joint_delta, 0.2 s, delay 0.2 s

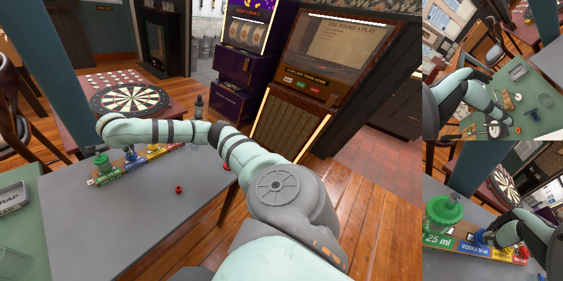R joints 60 50 -46 103 75 -121 125, 566 -229 69, 1 -1 -100, 85 -53 1, 9, tips 13 29 105, 17 51 105, 3 49 105. L joints 97 75 -61 113 109 -101 93, 516 206 284, 0 0 -100, -100 0 0, 81, tips 13 10 103, 18 -89 104, 3 -90 105. Torso joints 234. Base. Head -52 37. Camera 118 -69 516, 40 -63 -66, -78 -61 11

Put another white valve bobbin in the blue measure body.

R500500500500500500500512t500492500i500507500m500508500
